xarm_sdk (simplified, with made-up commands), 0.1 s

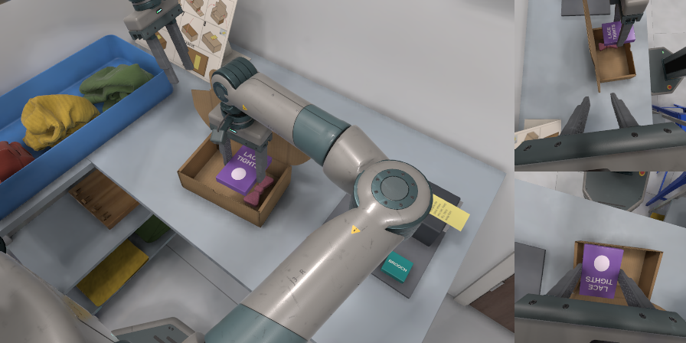R 568 -37 132, -1 -1 -100, -1 100 -1, 83. L 662 210 251, 0 -31 -95, -100 -3 1, 50. Base. Camera 157 -362 828, 49 34 -81, 54 -84 -3
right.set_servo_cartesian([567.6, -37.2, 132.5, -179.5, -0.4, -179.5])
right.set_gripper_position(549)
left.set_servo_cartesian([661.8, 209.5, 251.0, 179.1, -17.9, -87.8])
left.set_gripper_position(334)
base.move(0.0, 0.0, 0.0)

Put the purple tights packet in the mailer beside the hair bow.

right.set_servo_cartesian([576.0, 17.8, 121.1, -179.9, 0.0, -178.3])
right.set_gripper_position(484)
left.set_servo_cartesian([660.9, 209.6, 251.6, 179.2, -17.9, -87.9])
base.move(0.0, -0.1, 0.0)
